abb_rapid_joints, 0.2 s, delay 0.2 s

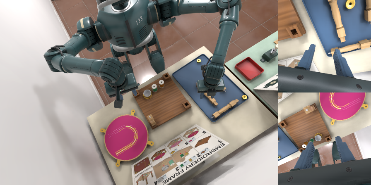R joints 125 19 -98 69 -60 104 -128, 488 -93 347, 0 0 -100, 0 -100 0, 48. L joints 117 45 -125 90 -74 68 21, 534 265 127, 14 -4 -99, 29 96 0, 42. Torso joints 328. Base. Camera 785 -4 982, -42 -6 -91, 27 95 -18
T_ROB_R: MoveAbsJ [124.7,18.8,-98.3,69.5,-60.0,104.3,-127.9], vmax, fine, tool0;
T_ROB_R: g_MoveTo 48.4;
T_ROB_L: MoveAbsJ [117.3,44.8,-124.6,90.3,-73.7,68.4,21.3], vmax, fine, tool0;
T_ROB_L: g_MoveTo 41.9;
Set_torso [327.8];
Set_base [0.0,0.0,0.0];

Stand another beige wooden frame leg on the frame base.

T_ROB_L: MoveAbsJ [105.8,41.0,-125.3,59.3,-60.4,91.8,20.6], vmax, fine, tool0;
